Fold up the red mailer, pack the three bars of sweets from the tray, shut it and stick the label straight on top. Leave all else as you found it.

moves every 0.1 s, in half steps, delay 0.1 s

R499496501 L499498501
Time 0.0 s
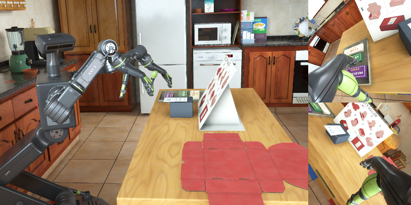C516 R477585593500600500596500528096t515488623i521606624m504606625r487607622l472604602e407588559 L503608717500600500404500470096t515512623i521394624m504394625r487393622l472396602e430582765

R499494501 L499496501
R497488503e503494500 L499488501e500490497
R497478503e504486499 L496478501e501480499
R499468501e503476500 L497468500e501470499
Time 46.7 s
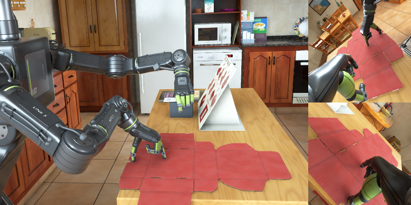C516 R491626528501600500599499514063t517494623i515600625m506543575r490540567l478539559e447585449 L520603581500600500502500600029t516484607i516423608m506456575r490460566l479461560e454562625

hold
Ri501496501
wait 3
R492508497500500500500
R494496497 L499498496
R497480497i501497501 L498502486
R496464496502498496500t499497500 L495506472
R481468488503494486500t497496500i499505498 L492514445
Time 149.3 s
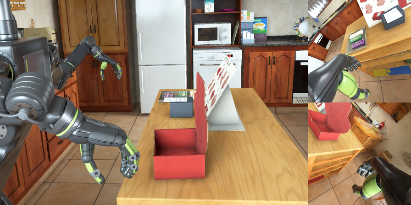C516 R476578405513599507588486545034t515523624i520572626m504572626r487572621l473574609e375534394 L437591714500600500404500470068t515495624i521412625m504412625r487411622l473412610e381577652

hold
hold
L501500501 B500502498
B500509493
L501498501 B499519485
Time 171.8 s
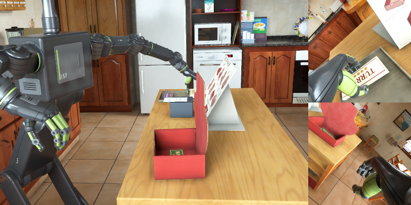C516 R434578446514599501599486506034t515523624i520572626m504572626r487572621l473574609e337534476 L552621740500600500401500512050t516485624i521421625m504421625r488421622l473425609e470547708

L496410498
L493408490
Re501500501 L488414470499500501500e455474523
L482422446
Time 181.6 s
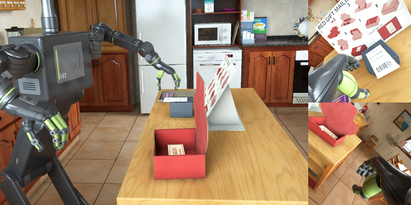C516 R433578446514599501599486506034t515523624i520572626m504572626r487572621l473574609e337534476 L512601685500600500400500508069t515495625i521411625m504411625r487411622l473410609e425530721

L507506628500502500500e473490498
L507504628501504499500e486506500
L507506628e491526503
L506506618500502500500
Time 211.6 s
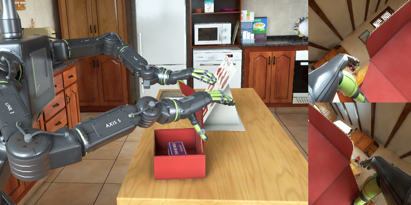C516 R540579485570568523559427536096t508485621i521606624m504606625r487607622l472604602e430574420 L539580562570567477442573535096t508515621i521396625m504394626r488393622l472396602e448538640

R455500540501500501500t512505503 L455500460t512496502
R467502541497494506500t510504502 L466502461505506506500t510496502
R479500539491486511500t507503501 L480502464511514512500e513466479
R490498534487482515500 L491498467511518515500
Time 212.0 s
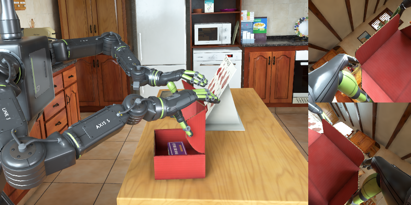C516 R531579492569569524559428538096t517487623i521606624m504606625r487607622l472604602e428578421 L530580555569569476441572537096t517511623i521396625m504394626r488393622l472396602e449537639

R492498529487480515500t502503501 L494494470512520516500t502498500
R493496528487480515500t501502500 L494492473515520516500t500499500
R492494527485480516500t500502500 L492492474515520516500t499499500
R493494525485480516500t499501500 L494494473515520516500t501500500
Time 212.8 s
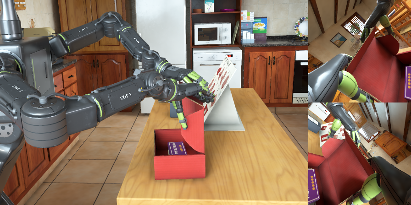C516 R528579504543587524557454569096t517488623i520607624m504606625r487607622l472604602e441555421 L527580542543587476444546568096t518513622i521396625m504394626r488393622l472396602e453515626

R494498517493490507500t500503501 L498494489505508509500t499496501i500498499
Rt501505501 L496498496503504503500i500497499
Rt501505501 L497498500t498496500
Ri503498501
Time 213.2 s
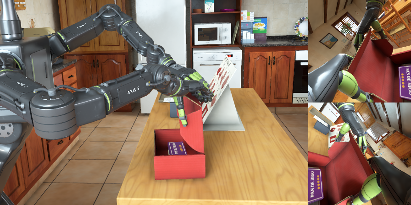C516 R528579507536591522553461575096t516488623i520607624m504606625r487607622l472604602e445552424 L527580539535591478446539575096t517513623i520396625m504394626r488393622l472396602e453509620

Rt500503500i503497501 Lt499496501
Lt500496501i500501500
Rt500503501 Lt499496501
Ri503498501
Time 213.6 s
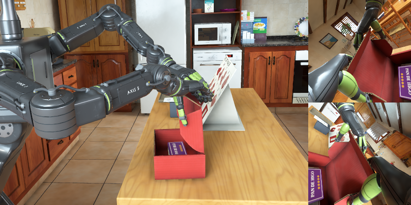C516 R528579507536591522554461575096t516490623i520605624m504606625r487607622l472604602e445552424 L527580539535591478446539575096t516512622i521394624m504394626r488393622l472396602e454509619

Rt500503501 L499498501
Ri503498501
hold
hold
Rt500503501i503497501
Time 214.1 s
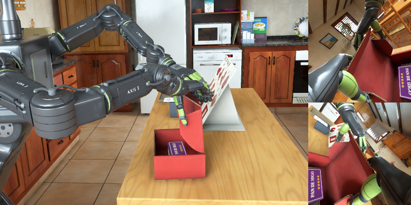C516 R528579507536591522554461575096t516490623i521606624m504606625r487607622l472604602e445552424 L527580539535591478446539575096t515511623i521394624m504394626r488393622l472396602e454509619

hold
hold
hold
Rt499503500
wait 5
Rt500502500i502499500
Ri502498500
Rt501502500i502497500
Ri502495502
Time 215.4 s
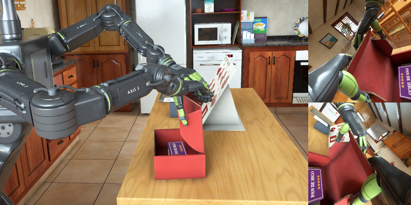C516 R528579507536591522554461575096t515491622i521605624m504606625r487607622l472604602e445552424 L527580539535591478446539575096t515510623i521394624m504394626r488393622l472396602e454509619

Rt501501501i501492503
R496500504i501491503
Ri501492502
hold
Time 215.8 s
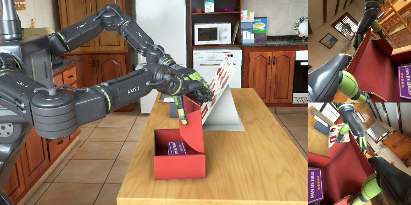C516 R528578507536591522553461575096t515489622i521602625m504606625r487607622l472604602e445552424 L527580540535591478446539575096t515510623i521394624m504394626r488393622l472396602e454509619

Ri501494501
Ri501493502
hold
Ri501492502 Lt500498500
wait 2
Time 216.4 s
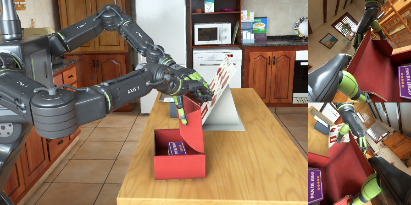C516 R528578507536591522553461575096t515489623i521601626m504606625r487607622l472604602e445552424 L527580540535591478446539575096t515510623i521394624m504394626r488393622l472396602e454509619

Ri501492502
Ri501492502
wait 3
Rt500503500
hold
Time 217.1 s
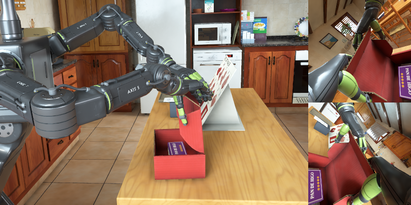C516 R528578507536591522553460575096t516489623i521599626m504606625r487607622l472604602e445552424 L527580540535591478446539575096t516510622i521394624m504394626r488393622l472396602e454509619

Rt500503501
Ri500493501
hold
hold
R496506498499500501500
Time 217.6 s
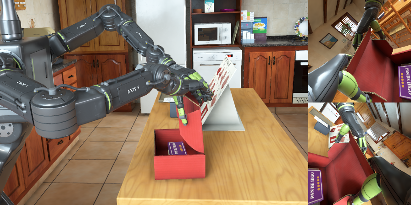C516 R528578508536591522553461575096t515490623i521598626m504606625r487607622l472604602e445552424 L527580540535591478446539575096t516510622i521394624m504394626r488393622l472396602e454509619

hold
Rt501502500i501493502
hold
hold
Rt501503501
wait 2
Ri501493501
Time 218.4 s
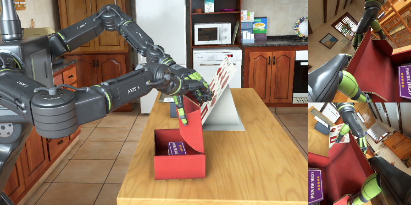C516 R528578508536591522553461575096t516490623i521599626m504606625r487607622l472604602e445552425 L527580540535591478446539575096t516510622i521394624m504394626r488393622l472396602e454509619

hold
Ri501494501 Lt499498501
Rt500502500
hold
Ri501494501
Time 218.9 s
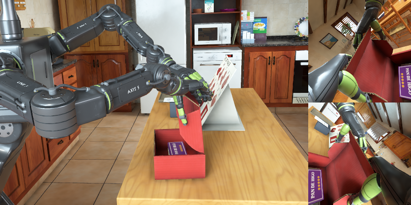C516 R528578507536591522553461575096t516491623i521598626m504606625r487607622l472604602e445552425 L527580540535591478446539575096t515511623i521394624m504394626r488393622l472396602e454509619

R499504499t500501500
hold
Ri501494502
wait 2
Lt500496501e504510504
Le504514507
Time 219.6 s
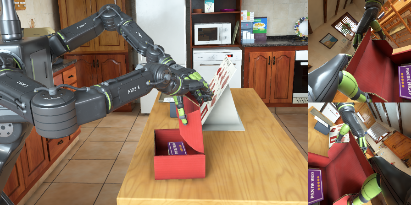C516 R528578507536591522553461575096t516490623i521599626m504606625r487607622l472604602e445552425 L527580540535591478446539575096t515511623i521394624m504394626r488393622l472396602e454509619

Rt499502500 Le504514507
Ri500494501 Le504516507
R496506498i500495501 Le503516509
Lt501496501e503518509
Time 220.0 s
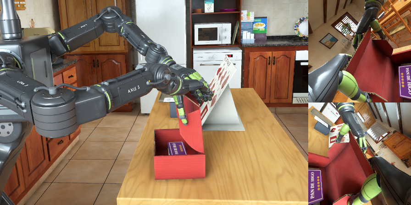C516 R528578507536591522553461575096t515491622i521598626m504606625r487607622l472604602e445552425 L527580540535591478446539575096t515510623i521394624m504394626r488393622l472396602e454511621

Le504522510
Ri501496501 Lt501496501e504526513
L499500501500500500500e504530513
Lt500496501e504538516
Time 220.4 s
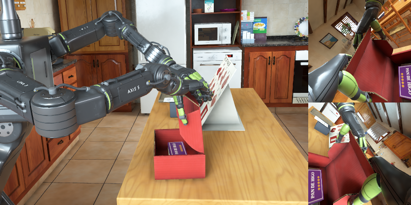C516 R528578507536591522553461575096t515491622i521599626m504606625r487607622l472604602e445552425 L527580540536591478446539575096t515510623i521394624m504394626r488393622l472396602e454516624

Le504548519
Le505558517
Rt500501500 L497500500e504566516
Le501574516
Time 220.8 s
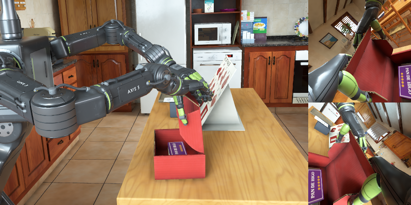C516 R528578507536591522553461575096t515491622i521599626m504606625r487607622l472604602e445552425 L527580540535591478446539575096t515509623i521394624m504394626r488393622l472396602e455526629

Le501576510
Rt501501501i501496501e501500501 L497498500500500500500t501497501e500574503
Le499574499
L497500500e497572494
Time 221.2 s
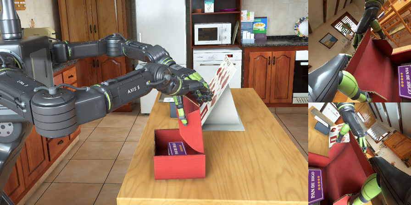C516 R528579507536591522553461575096t515490622i521599626m504606625r487607622l472604602e445552425 L527580540536591478446539575096t515509623i521394624m504394626r488393622l472396602e454542632

Ri501497500 Lt500498500e499546493
hold
Ri501497501
Ri501498501
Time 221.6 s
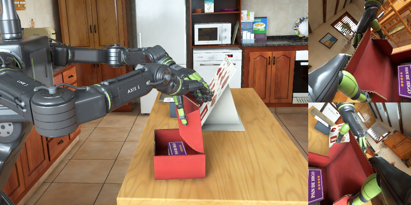C516 R528579507535591522553461575096t515490623i521598626m504606625r487607622l472604602e445552425 L527580540536591478446539575096t515509623i521394624m504394626r488393622l472396602e454552631

Ri501497501 Lt501499500
hold
Rt500502500i500496501
Ri500496501 Lt500498501
Lt501497501
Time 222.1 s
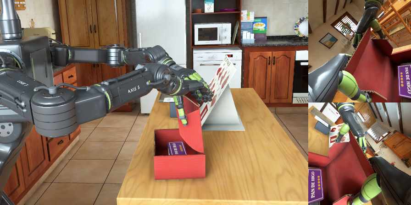C516 R528579507535591522553461575096t516490623i521599626m504606625r487607622l472604602e445552425 L527580540536591478446539575096t516509623i521394624m504394626r488393622l472396602e454551631

Lt501497501
Lt501498501
hold
Ri501497500 Lt501498500
Lt501499500
Ri500496501
Ri500495502 Lt501497501
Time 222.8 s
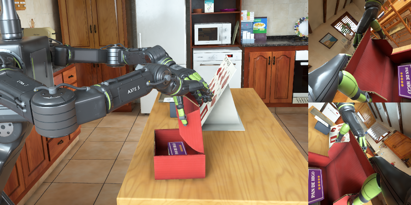C516 R528579507535591522553461575096t515490622i521598626m504606625r487607622l472604602e445552424 L527580540536591478446539575096t516509623i521394624m504394626r488393622l472396602e454551631

Ri500494502
Ri501496501
Lt501497500
Ri501497500
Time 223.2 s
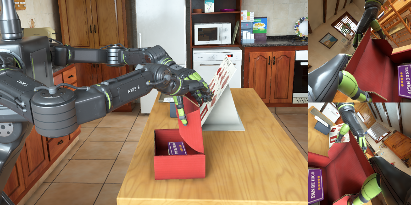C516 R528579507536591522553461575096t515490622i521598626m504606625r487607622l472604602e445552424 L527580540536591478446539575096t516509623i521394624m504394626r488393622l472396602e454551631

hold
hold
Ri501496501 Lt500498501
hold
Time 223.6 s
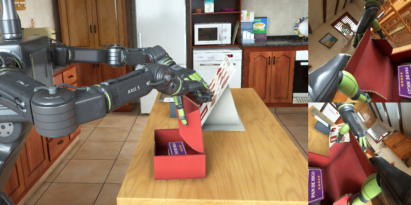C516 R528579507535591522553461575096t515490622i521597626m504606625r487607622l472604602e445552424 L527580540536591478446539575096t516509623i521394624m504394626r488393622l472396602e454552631

Ri500495502 Lt500498501
hold
Ri501496500
Ri501496500 Lt501498500
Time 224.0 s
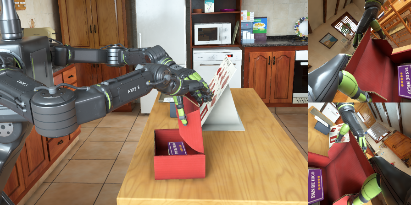C516 R528579507536591522553461575096t516490622i520599626m504606625r487607622l472604602e445552424 L527580540536591478446539575096t515509623i521394624m504394626r488393622l472396602e454552631

Ri501498500
Ri501497501
Lt501497501
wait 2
Lt500498500
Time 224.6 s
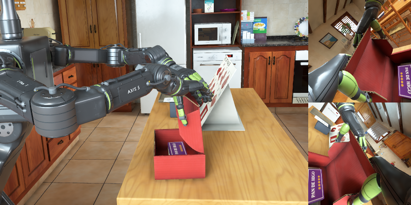C516 R528579507535591522553461575096t515491622i521598626m504606625r487607622l472604602e445552424 L527580540536591478446539575096t516509623i521394624m504394626r488393622l472396602e454551631

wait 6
Rt501501500
hold
hold
hold
hold
hold
Lt501497501
hold
hold
hold
Ri500496501
hold
hold
hold
Ri501497500
hold
hold
Ri501498501
Ri501497501
hold
Ri501495501
hold
R494502500500500497500i500495501 L496498501
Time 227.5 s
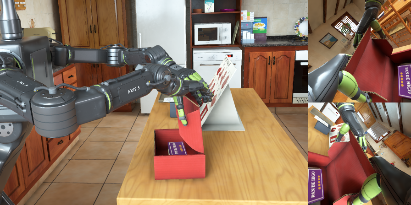C516 R528579507535591522553461575096t516491622i521597626m504606625r487607622l472604602e445552424 L527580540536591478446539575096t515509623i521394624m504394626r488393622l472396602e454551631

R490502501500500494500 L492500500500500494500
R482506501500500489500 L486504500500500489500
R473508501499500482500 L479506501501500483500
R467510500499500479500i501495501 L473508501501500480500
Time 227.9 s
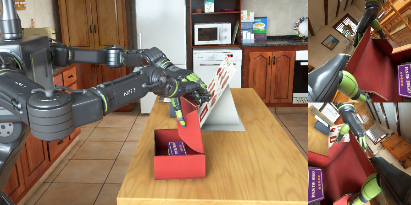C516 R526579507541589522551458575096t516491622i520597626m504606625r487607622l472604602e443553423 L525581540541589478449542575096t516509623i521394624m504394626r488393622l472396602e453553632

R466512502501500477500 L472510499499502479500
R466512502499500476500 L473510501501502477500
R466514502499500476500t502501500 L475510499501500477500
R467514503499500476500 L475512499501500477500
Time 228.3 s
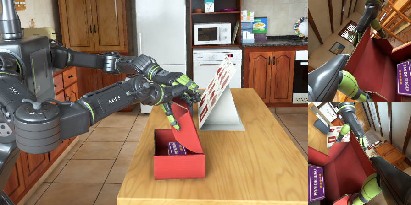C516 R520581507556580521543450575096t515491622i520597626m504606625r487607622l472604602e437558419 L520582540555581478457550575096t516509623i521394624m504394626r488393622l472396602e449560636

R469514502501498477500 L475514499499500479500
R470516503501498477500 L476514501498500477500
R470516503499500476500 L476514501499500476500
R470518500499500476500 L477516502501500477500t500498501
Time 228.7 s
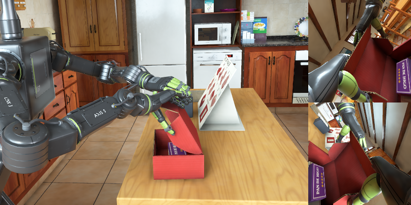C516 R515584507568570521534443575096t516490622i520596626m504606625r487607622l472604602e430567417 L515585540567570477466557575096t516509623i521394624m504394626r488393622l472396602e443571637

R472518499499498476500 L477516502501500477500
R473518492499498476500i502496501 L481516512501500480500t499497500
R475518479501500475500 L483512529501500483500
R477520470501500475500 L490506548500500489500
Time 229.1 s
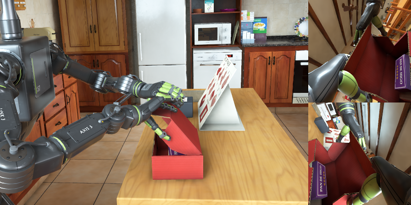C516 R510588506579557521524438575096t517490622i521596626m504606625r487607622l472604602e421578417 L511588542578559478475561575096t515509623i521394624m504394626r488393622l472396602e435581638

R477522461499500473500 L497500561500500500500t500499501
R483520461498500477500 L506492568501500510500t500503501
R488516467499500484500t498498501 L517482571501500518500t500504500
R492510477500500489500t498497501 L527478567501500527500
